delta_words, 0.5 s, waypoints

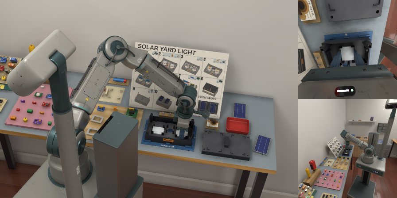R 186 1433 1315, -1 100 5, -17 5 -98, 39. Base. Camera 1453, 2 69 73, 100 -3 0

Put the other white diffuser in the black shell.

R up 15 near 1 open 15 B500500500
